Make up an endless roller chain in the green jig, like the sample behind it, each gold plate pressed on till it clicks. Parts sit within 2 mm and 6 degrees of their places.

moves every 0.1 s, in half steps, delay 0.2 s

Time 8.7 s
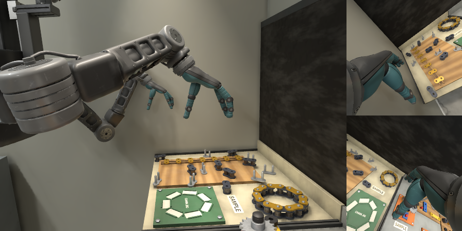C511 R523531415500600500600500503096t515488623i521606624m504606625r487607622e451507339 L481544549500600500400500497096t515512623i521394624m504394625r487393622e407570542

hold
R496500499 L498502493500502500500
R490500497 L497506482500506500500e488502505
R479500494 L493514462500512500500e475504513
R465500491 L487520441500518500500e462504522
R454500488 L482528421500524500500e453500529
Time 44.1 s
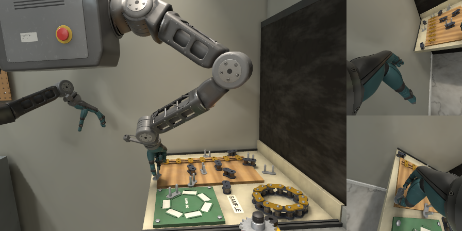C511 R478596474499600500527500596021t515521624i515573625m506543565r490542557e542502416 L397563531500600500421500439096t515512623i521394624m504394625r487393622e327532445

R517482426499484496500
R521494404500480494500
R525498391499478491500
R525500386499478491500
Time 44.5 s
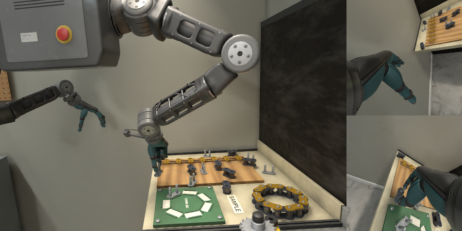C511 R481589462502600500519500598022t515522624i515573625m506544563r490542556e548492415 L397563531500600500421500439096t515512623i521394624m504394625r487393622e327532445

R522500400498482493500
R519502418499484496500
R513514445499488496500
R508528467
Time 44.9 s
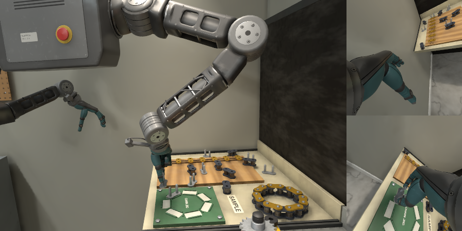C511 R486589440508600500504500600022t515522624i515573625m506544563r490542556e551483413 L397563531500600500421500439096t515512623i521394624m504394625r487393622e327532445

R502540486
R501546498
R499540502500500500500
R500526500
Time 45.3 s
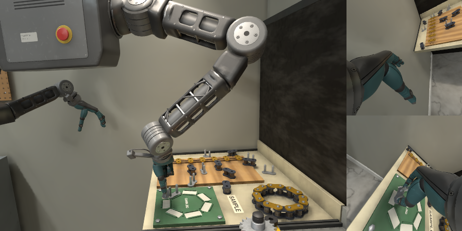C511 R488596433510600500500500600022t515522624i515573625m506544563r490542556e550484411 L397563531500600500421500439096t515512623i521394624m504394625r487393622e327532445

R500512500
hold
hold
hold
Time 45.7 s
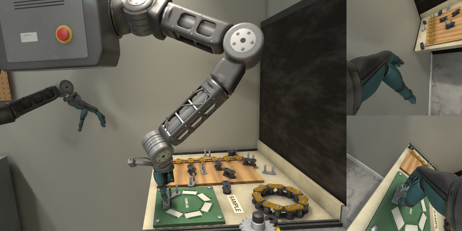C511 R488601433509600500500500600022t515522624i515573625m506544563r490542556e548488409 L397563531500600500421500439096t515512623i521394624m504394625r487393622e327532445

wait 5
R502504501500498500500
R503508499e500506506
R501508498
R498506499
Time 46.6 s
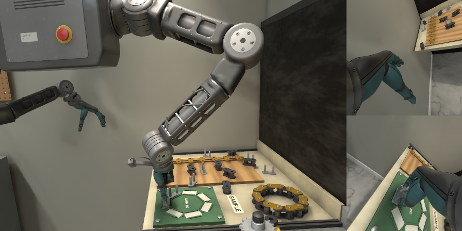C511 R488601433509600500499500600022t515522624i515573625m506544563r490542556e548488409 L397563531500600500421500439096t515512623i521394624m504394625r487393622e327532445

R498504499499500502500
R500502500500500506500
R504502501500500513500
R508504500499500516500t501508499i501492499m500501499r500501499
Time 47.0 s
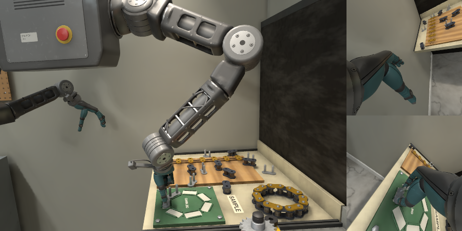C511 R488603433509600500499500600022t515522624i515573625m506544563r490542556e547489410 L397563531500600500421500439096t515512623i521394624m504394625r487393622e327532445

R508504500500500513500t500503500i500497500m500501500r500501500
Rt500499500i500501500m500499500r500499500
Rt500497500i500503500m500499501r500499501
Rt500495500i500505500
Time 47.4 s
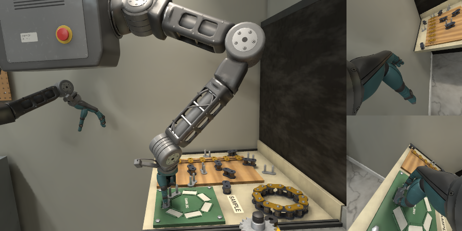C511 R488603433499600500499500600023t515521624i515573625m506545563r490543556e549487412 L397563531500600500421500439096t515512623i521394624m504394625r487393622e327532445

hold
Rt500497500i500502500m500500503r500499503
Rm500500506r500499505
R500498500t500499500m500499507r500498506
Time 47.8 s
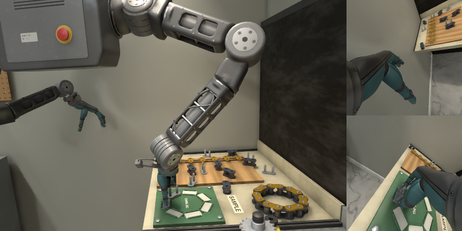C511 R488604433499600500499500600029t515517625i515578625m506544564r490542557e549487412 L397563531500600500421500439096t515512623i521394624m504394625r487393622e327532445

R500488500i500501500m500500506r500499505
R500476500m500500504r500500504
R506464508m500500503
R512458521r500500502
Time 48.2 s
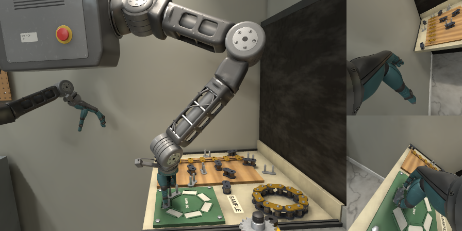C511 R488603433499600500499500600030t515515625i515578625m506543571r490540563e550486412 L397563531500600500421500439096t515512623i521394624m504394625r487393622e327532445

R526468544500498500500
R541486565
R555496586500498500500
R562498599500496500500
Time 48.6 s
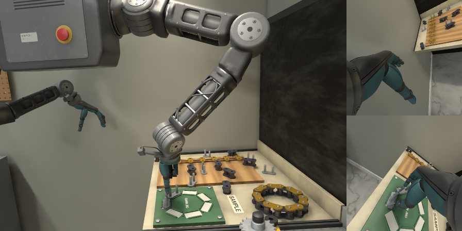C511 R491595438499600500498500600031t515515625i515579625m506543574r490540566e554479417 L397563531500600500421500439096t515512623i521394624m504394625r487393622e327532445

R566500604
R568500605500498500500
R568500605500498500500
R568500605500496500500
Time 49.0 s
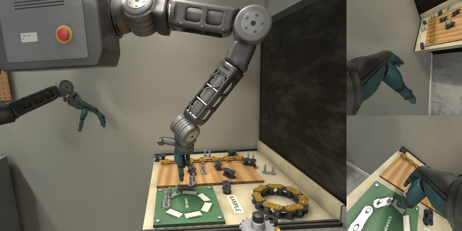C511 R504595458499600500496500600031t515515625i515579625m506543574r490540566e558472425 L397563531500600500421500439096t515512623i521394624m504394625r487393622e327532445

R567500602
R562500599
R552502583503498499500
R539504562
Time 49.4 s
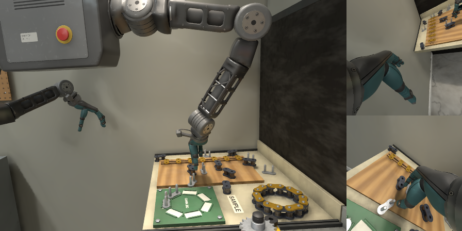C511 R519595481499600499494501600031t515515625i515579625m506543574r490540566e559468430 L397563531500600500421500439096t515512623i521394624m504394625r487393622e327532445

R523506534500498500500
R512504516
R505504506
hold
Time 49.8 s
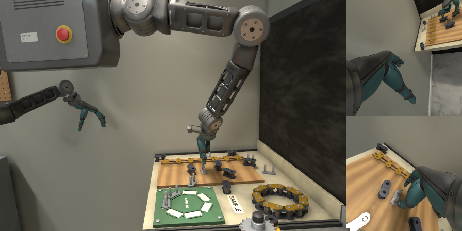C511 R527595495499600500492500600031t515515625i515579625m506543574r490540566e559471431 L397563531500600500421500439096t515512623i521394624m504394625r487393622e327532445

hold
hold
hold
hold
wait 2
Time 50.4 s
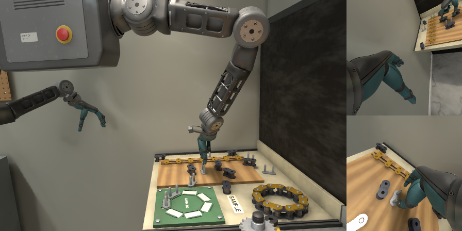C511 R528596495499600500492500600031t515515625i515579625m506543574r490540566e559471431 L397563531500600500421500439096t515512623i521394624m504394625r487393622e327532445

hold
R499510497
R499520497
R499528497500502500500
R500530500t500501500i500499500
R500526500t500506500i500495500m500500499r500500499
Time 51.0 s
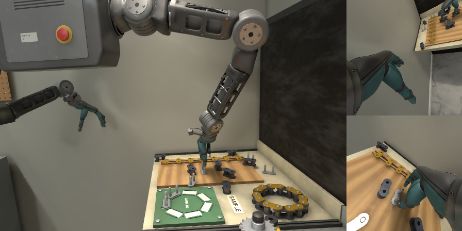C511 R528599495499600500492500600031t515515625i515579625m506543574r490540566e558474430 L397563531500600500421500439096t515512623i521394624m504394625r487393622e327532445

R500516500t500501500i500499500m500500501r500501500
R500506500t500505500i500496500m500501500r500500499
R499502502t500498500i500501500m500500501r500500501
hold
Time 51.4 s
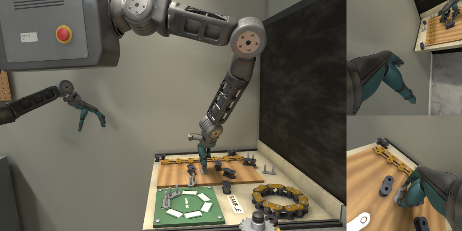C511 R527603495499600500493500600027t515518625i515576625m506543574r490541566e557479429 L397563531500600500421500439096t515512623i521394624m504394625r487393622e327532445

R500500500t500505500i500495500
Rt500505500i500495500
Rt500505500i500495500
Rt500503499r500500499
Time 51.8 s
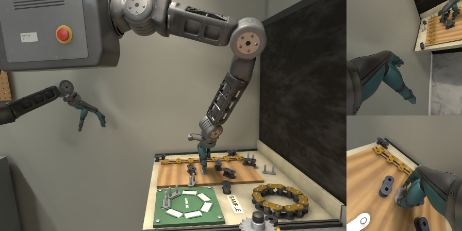C511 R527603495499600500493500600024t515520625i515574625m506543575r490540566e556480429 L397563531500600500421500439096t515512623i521394624m504394625r487393622e327532445

Rt500507499i501493499m500500498r500500498
Rt500512498i501489498m500500497r500500497
Ri501489498m500500497r500500497
Rt501513497i501487497m500500497r500500497
Rm500500497r500500497
Rm500500497r500500497
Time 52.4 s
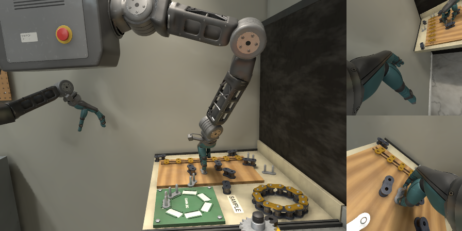C511 R527603495499600500493500600021t515521625i515573625m507543571r490540563e556479429 L397563531500600500421500439096t515512623i521394624m504394625r487393622e327532445

Rm500500497r500500497
R500498500
R500488500m500500497r500501497
R500474500
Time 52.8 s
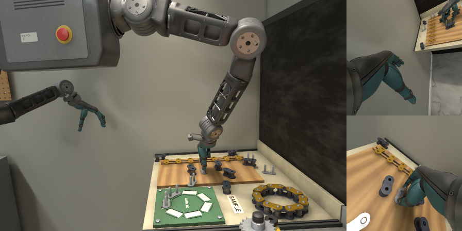C511 R527603495499600500493500600021t515521624i515572625m507543568r490540559e556479429 L397563531500600500421500439096t515512623i521394624m504394625r487393622e327532445

R501454498m500500497
R500440494500504500500m500501498r500501499
R494448477499512497500
R488464457499522497500
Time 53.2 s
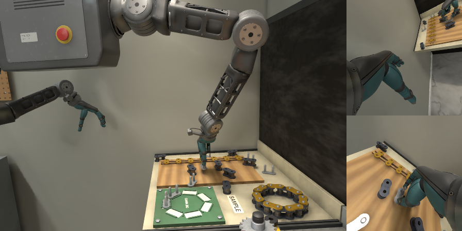C511 R527596495499600500493500600021t515521624i515572625m507543564r490541557e558474430 L397563531500600500421500439096t515512623i521394624m504394625r487393622e327532445

R481482427499536497500m500501499r500501499
R479494406501550496500
R475500392499556496500
R472500387499558496500
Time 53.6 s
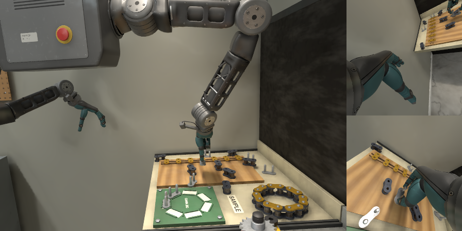C511 R525589483501600499515501599022t515521624i515572625m507545563r490543556e560464432 L397563531500600500421500439096t515512623i521394624m504394625r487393622e327532445

R473500385497560495500
R473500383497562495500
R473500383497562497500
R473500385497560497500
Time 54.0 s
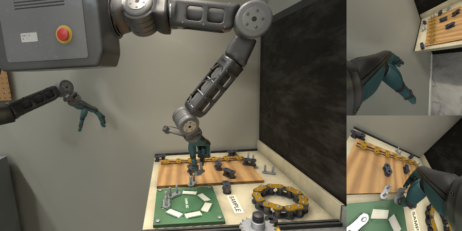C511 R519590458503600497556501583022t515521624i515572625m507545563r490543556e559468428 L397563531500600500421500439096t515512623i521394624m504394625r487393622e327532445

R475500385495560496500
R475500390495558496500
R480500404497550497500
R482504421496540499500
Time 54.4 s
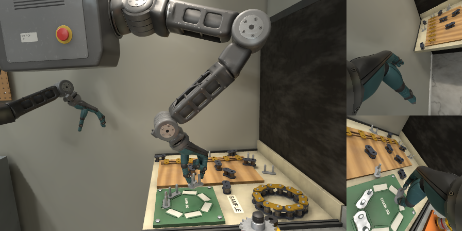C511 R513590433503600493587501549022t515521624i515572625m507545563r490543556e555477419 L397563531500600500421500439096t515512623i521394624m504394625r487393622e327532445

R489514448496528499500
R492526470498516499500
R497540489e486528491
R499546497500502500500
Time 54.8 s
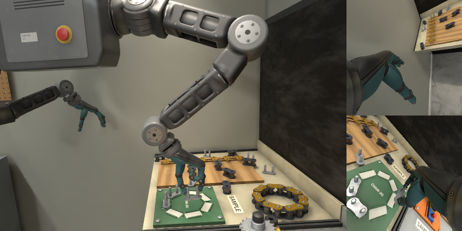C511 R510592418502600491597501524022t515521624i515572625m507545563r490543556e551482412 L397563531500600500421500439096t515512623i521394624m504394625r487393622e327532445

R501538503
R500524500
R502512501
hold
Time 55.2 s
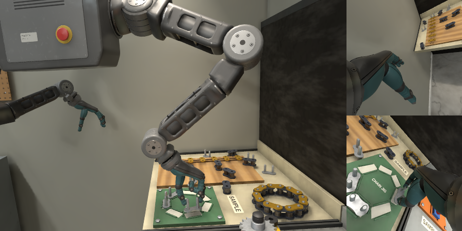C511 R510600417501600491597501523022t515521624i515572625m507545563r490543556e548488410 L397563531500600500421500439096t515512623i521394624m504394625r487393622e327532445

hold
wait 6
R497504501
R497510501498500499500
R499510502
